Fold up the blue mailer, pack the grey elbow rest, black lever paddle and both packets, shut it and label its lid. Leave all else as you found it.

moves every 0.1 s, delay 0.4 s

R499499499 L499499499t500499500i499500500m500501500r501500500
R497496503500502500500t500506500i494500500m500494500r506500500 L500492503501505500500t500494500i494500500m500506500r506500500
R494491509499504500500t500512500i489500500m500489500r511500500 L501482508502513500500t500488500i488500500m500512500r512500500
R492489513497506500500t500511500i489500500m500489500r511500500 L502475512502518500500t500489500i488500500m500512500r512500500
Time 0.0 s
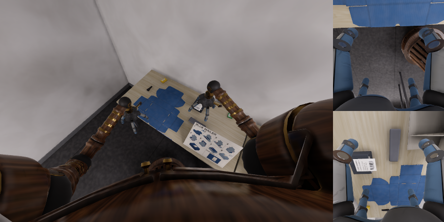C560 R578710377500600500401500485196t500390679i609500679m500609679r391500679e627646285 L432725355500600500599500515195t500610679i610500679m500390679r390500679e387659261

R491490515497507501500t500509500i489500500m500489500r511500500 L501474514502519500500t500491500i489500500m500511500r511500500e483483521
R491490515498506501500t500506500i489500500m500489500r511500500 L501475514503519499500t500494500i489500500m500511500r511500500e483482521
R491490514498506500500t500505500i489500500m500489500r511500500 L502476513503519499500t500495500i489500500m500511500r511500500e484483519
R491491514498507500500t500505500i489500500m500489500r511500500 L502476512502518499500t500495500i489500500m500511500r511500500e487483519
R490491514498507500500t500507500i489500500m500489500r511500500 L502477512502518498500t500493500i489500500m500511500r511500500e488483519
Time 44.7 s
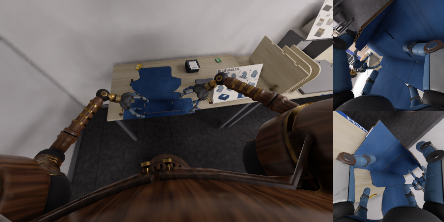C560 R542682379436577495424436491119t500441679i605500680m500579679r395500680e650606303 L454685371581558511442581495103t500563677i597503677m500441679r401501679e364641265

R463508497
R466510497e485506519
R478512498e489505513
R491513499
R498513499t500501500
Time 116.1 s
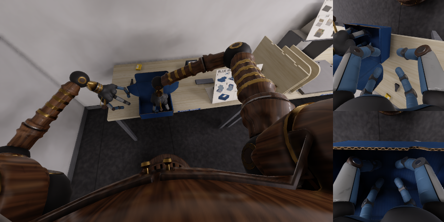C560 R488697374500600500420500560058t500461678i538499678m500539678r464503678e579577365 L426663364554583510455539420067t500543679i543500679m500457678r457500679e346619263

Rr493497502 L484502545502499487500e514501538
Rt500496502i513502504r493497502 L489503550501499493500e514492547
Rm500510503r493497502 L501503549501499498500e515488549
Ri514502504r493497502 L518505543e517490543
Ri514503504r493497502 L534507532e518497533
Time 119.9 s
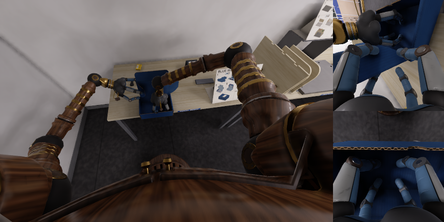C560 R488697373499600500420499560065t500459679i542500679m500543679r460500679e580577365 L450663387584553511472560425067t500543679i548501680m500457678r457500679e363633279

Rm502495499 L508500503t500488500i485499499m501501499r513500500
Rt500503500i498502501r500501500 L507500502t500488500i486499499r503500500
Rm502494499r500500501 L507500502t500494500i485499499r498500499
Rm502496500r500499501 L508500502t500494500i492499499m500497500
Rt500502500i498501501r500498501 L508500502t500498499i496499498m500505499r508500498
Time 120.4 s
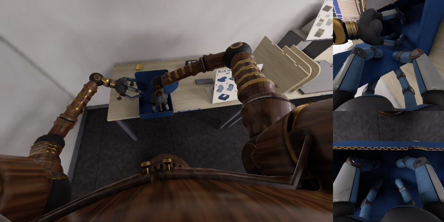C560 R488697373499600500420499560065t500458679i542500679m499543679r462502679e579577365 L453663388584553511472560425039t500527679i534501680m499469680r471500680e364633280

Rt500502500i497501501 L508500503t500496497i495499495m500510497r514500496
Ri497500501m500500501r500497501 L508500503t500496496i494499495m500512496r515500495
Rm500501500 L509500502i496499497m500507497r509501496
Rr499497501 L507500501t500496498m500504498
Rm500502501r499496501 Lm500502499
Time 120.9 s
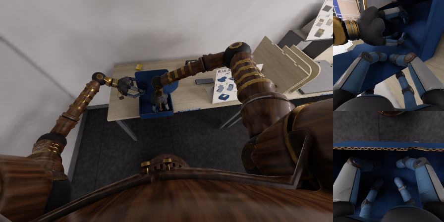C560 R488697373500600499419500559058t500460679i541501679m501537679r461503679e579577365 L456663389584553511472560425027t500517678i519501678m500470678r476499679e365633283

Rm500503501 Lt500496498i499500500m500503499r505502498
Ri497500501
Rm499504501r500495501
L502500499t500498499m500501500r502501499
Rm499504501 L500500498t500501500i500499500m500499500r499500500
Ri497500500m499504501r500494501 L499500498i501500500m500498500
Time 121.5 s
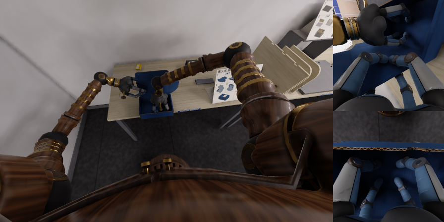C560 R488697373500600499419500559057t500460679i540501679m501537678r460502679e579577365 L458663390584553511472560425017t500514676i515501675m500478675r481499677e366633284

Rm499504501 L498500498t500502500i502500500m500498500r498500500
Rm499504501 L492500496t500503500i503500500m500497500r498501500e496497496
Ri497499500m499504501 L483500495t500504500i504500500m500496500r497501500e493497493
L476499495t500515501i513499501m500487501r489502500e492498491
Rr498497502 L474499494t500520502i522498502m500477503r481503501e493498491
Ri497498501m499504502 L472500495t500517502i525497503m500480503r478503501e493496491
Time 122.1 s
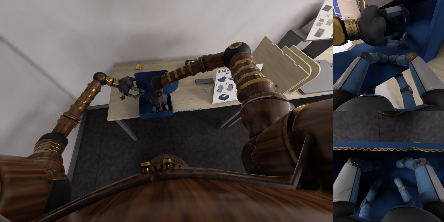C560 R487697373500600499419500559058t500461679i540501679m500539678r461500678e578577365 L456664388584553511472560425023t500517677i518502675m500475675r478498677e365633282

L469500496t500509501i522497502m500490502r490501501e492496492
Rr497499502 L464500499i509499502m500500501r498500501e492494495
Rt500500499i497497501m499505502r496500502 L460500502t500502500i497501500m500504500r503499500e492491498
Rt500499500 L469500503i492501500m500505500
Rr496501502 L487500502m500505500
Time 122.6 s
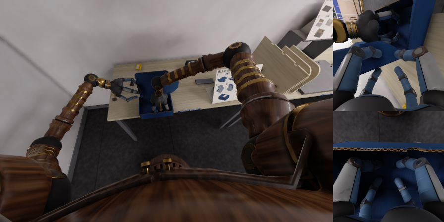C560 R487697373500600500419500559058t500461679i540501679m500539678r462497678e579577365 L441663386584553511472560425065t500538679i545499678m500453678r457501678e361632276

Lm500504500r501500500
Rr496503503 L502500500
Rt500498501i498498501m500506502r495504503
R503501500t500495501i502498501m500510502r491504503 L503499489500500502500
R503481500t500494501r490505503 L505498473499500504500
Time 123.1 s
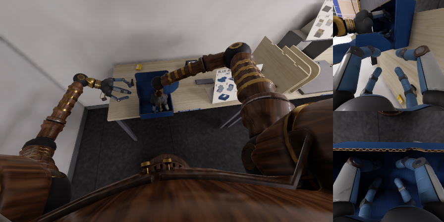C560 R488697373499600500420500560059t500461678i539500679m500539679r461497678e579577365 L428663387584553511472560425062t500540679i541500679m500458679r460500679e358630275

R502460499t500497500i504499500m499508501e506474502 L507496462499500505500e491503470
R503449496i503501500m500499499r500500499e508466501 L507494458500500506500e490500469
R511454489499500502500i502502499m500495499r503499498e521473497 L508495458499500507500e491498473
R522465481499501506500r504498498e539482490 L510497461498501509500e491495478
R533476476498501509500e556489483 L512499468498501511500e490491487
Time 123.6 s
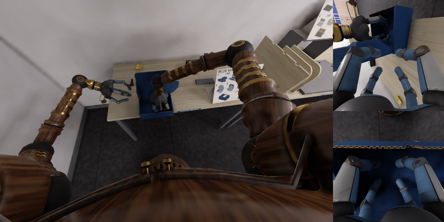C561 R488692372500600500420500560072t500456679i541498680m500548680r454501681e580575363 L430663378582556511470558424060t500540679i540500679m500460678r460500679e357631269

R539483473498501512500e565496475 L513501476498501512500e490487498
R540488478497501514500e568494469 L512503484498501513500e494491505
R539490487497500515500e567495462 L512503490498501514500e491483516
R537492495497500516500e566504456 L512503493498501514500e490478523
R536493502497500517500e563513451 L512503493498500513500e493480525
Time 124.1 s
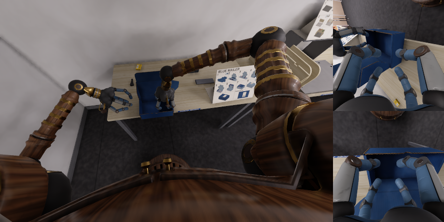C560 R500671362487599499421490561068t500456679i543500679m500544679r456500679e606561357 L435662358570571510460550423060t500540679i540500679m500460678r460500679e350628254

R535494505497500518500e557520448 L512504493498500513500e497483526
R534494507498500518500 L512504493498500514500
R534495507498500517500 L512504493498500514500
R534495506497500517500 L512504493498501514500
R529496515498500516500 L518504497498501514500
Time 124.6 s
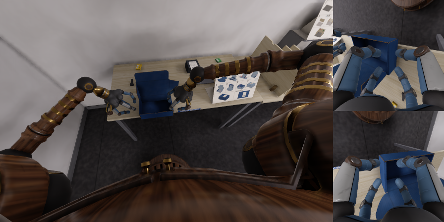C560 R517666360461592495426472562068t500456679i543500679m500544679r456500679e634561338 L439665354552585507450537422060t500540679i540500679m500460678r460500679e346620261

R520497531499501514500e506541476 L529505504498500514500e524497554
R515499541498501512500e496537493 L536506510498500515500
R513499545498502512500e490538500 L539507513498500515500
R512498545499503512500e487536503 L538507516498500514500
R512498545500504512500e484532508 L535509521499500511500
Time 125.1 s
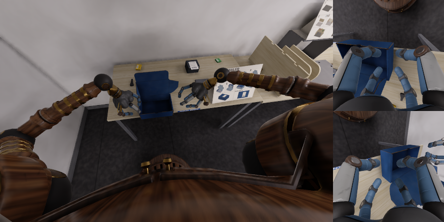C560 R533663367434575492439453563068t500456679i543500679m500543679r456500679e656579309 L447668352527596503442519421060t500540679i540500679m500460678r460500679e347612279

R509498546500506510500e483527511 L528514526500500508500
R502499545500511507500e485520511 L518525526500500504500
R496500543500516503500e489511510 L508535521
R492500540501518501500e493503509 L501541511
R487500535501518500500 L499542503
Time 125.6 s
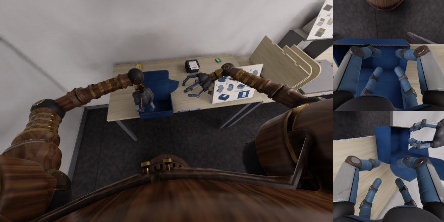C561 R540662392418557494455442568068t500456679i543500679m500543679r456500679e650598307 L466673361502600500439501421060t500540679i540500679m500460678r460500679e369608312

R476502526501516499500 L499535499e507525489
R462504517501512499500 L499527498e506521489
R453506505 L498520498e503513493
R453506497 L498515498
R470504495 L498510498t500501501r500499501
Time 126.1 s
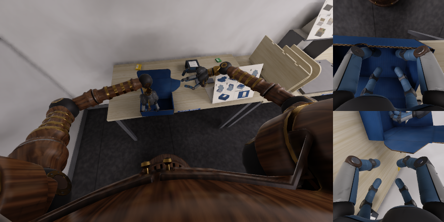C561 R537662415417553517478441577068t500456679i543500679m500543679r456500679e645603312 L470692369500600499439499421060t500539678i540500679m500460678r460500679e380614317

L498510498t500498500i497499500m500502500r503500500
R499499499500501500500 Lt500495498i493499498m500507498r507500498
Lt500492497i488500496m500511496r512500496
Lt500493498i490500497m500509497r510500497
Lt500496499i495500499m500504499r505500499
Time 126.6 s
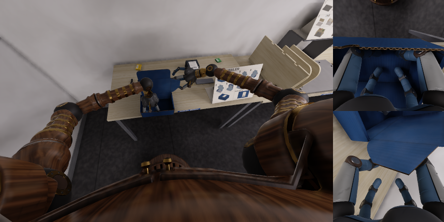C560 R518665418419553524484440578068t500456679i543500679m500543679r456500679e639602322 L470697370500600500439500421059t500539678i540500678m500461678r461500678e382619316

L499508499502500499500t500499501i500500501m500500501r500500501
R498499498 Lt500501501i503500502m500497502r496500502
Lt500502502i505500502m500495503r495500502
R498499499 Li506500502m500494503r494500502
Lt500503502i507500503m500493503r493500503
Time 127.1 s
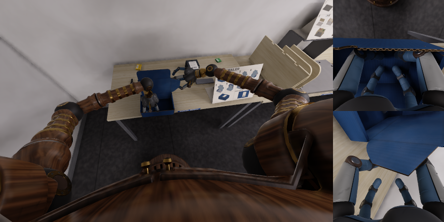C560 R518665418419553524484440579068t500456679i543500679m500543679r456500679e639602322 L470698369499600498439497421044t500534676i530500675m500470675r471500675e382619316

Lm500493503r493500503
Lt500504502i506500503m500492503
R502499492500497500500 Li507500503r493500503
R507498480500492500500i500499501e504504492
R509498472500489500500e506505489
R508498470501488500500e505507489
R504499471501486500500i501497500e502508493 Lm500493503
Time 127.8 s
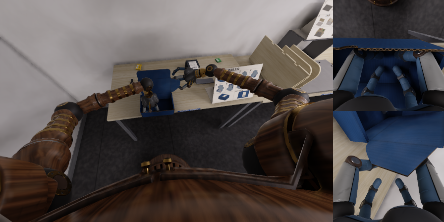C560 R518665418419553524484440579068t500456679i543500679m500543679r456500679e639602322 L470698370499600499439498421047t500535676i532501676m500469675r469501676e382619316

R499498471500485500500i503497500e498506499 Lr493499503
R488499477500487500500i505496501e493504507
R476499486501490500500i506496501e486502516
R469499493500492500500i506497501
R467500496500493499500i508498502
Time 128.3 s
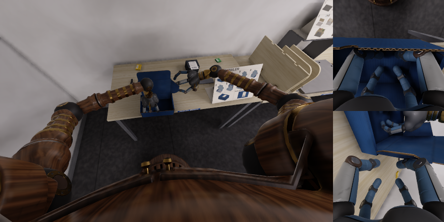C560 R522664405416553508470440574068t500456679i539502679m500543679r456500679e642604317 L470698370499600499439499421048t500536677i532501676m500468676r468501676e382619316

R474500498500496499500i509500502
R486499499500499500500i507502502 Lr494499502
Ri504503501
R499500500i502504501
hold
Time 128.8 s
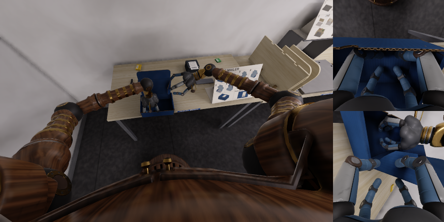C560 R511664397416553492456440567068t500456679i542496678m500543679r456500679e635606324 L470698370499600499439499421049t500536677i532501676m500467676r467501676e382619316

Ri500504500
Ri499504500
R499499500i498504500
Ri498503500
Rt500502500i497502500m500497500r503500500
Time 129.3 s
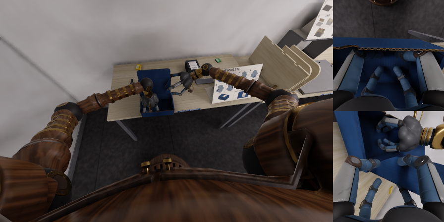C560 R508664397416553491456440567068t500456679i547498680m500543679r456500679e634607325 L470698370499600499439499421049t500536677i533501676m500467676r467501676e382619316

R496499500t500508500i491500500m500491500r508500500
R493499501t500512500i486500499m500487499r512500500
R491500501t500512500i486500499m500487499r513500500e495497507
R492500501t500512500i485500499m501500500r513500500
R492499501t500512500i486501499m501504500r513500500
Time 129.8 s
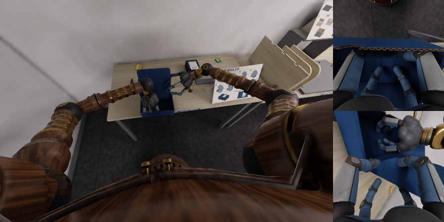C560 R508664397416553491456440567067t500457679i546500680m500543679r457500679e634606325 L470698370499600499439499421049t500536677i533501676m500467676r467501676e382619316

R491499500t500512500i486501499r513500499
R491499500t500503500i491501499m500497500r503500499
R491499500t500500498i496501497m500491498r505500496
R491500501t500501496i494501494m500487495r508500494
R492500501t500504496i493501494m500488494r510500494
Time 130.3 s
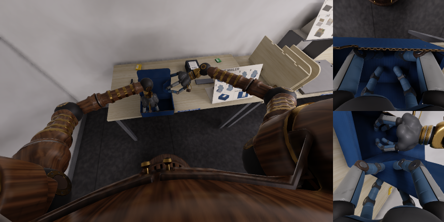C560 R504664397416553491456440567040t500475679i529499680m500534679r473500680e632606328 L470698370499600499439499421049t500536677i533501676m500467676r467501676e382619316

R492499501i495501497m500492497
R491499500t500502500m500497500r505500498
Ri499501500m500499500
R496499499501500500500t500502499i499502500m500498499r504499498
hold
